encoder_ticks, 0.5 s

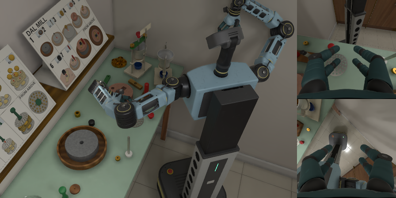R joints 131 49 -84 106 -50 115 -27, 341 -180 421, 0 0 -100, 9 -100 0, 65, tips 19 -41 131, 19 41 131, -19 40 131, -19 -41 131. L joints 87 119 -103 107 -50 109 144, 164 419 149, -35 -74 -58, -90 43 0, 31, tips 18 24 131, 19 -24 131, -19 -23 131, -19 23 131. Torso joints 731. Base. Camera -866 666 1386, 64 -22 -73, -27 -96 4
3538,2601,1098,3255,1474,3358,1745,65,19,-41,131,19,41,131,-19,40,131,-19,-41,131,3037,3407,880,3261,1477,3289,3683,31,18,24,131,19,-24,131,-19,-23,131,-19,23,131,731,0,0,2048

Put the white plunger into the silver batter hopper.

3534,2600,1100,3256,1471,3358,1745,65,19,-41,131,19,41,131,-19,40,131,-19,-40,131,2715,3685,953,3155,1632,3308,3439,32,18,25,131,19,-24,131,-19,-24,131,-19,24,131,732,0,0,2048
